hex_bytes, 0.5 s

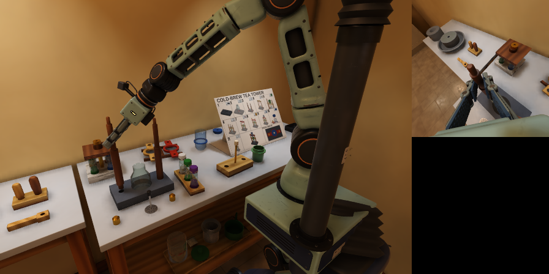R -310 304 668, -69 72 3, 5 0 100, 16. Base. Camera 1278, 0 40 92, 100 1 0

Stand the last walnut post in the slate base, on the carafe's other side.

7FE813822800800800FFF800800800
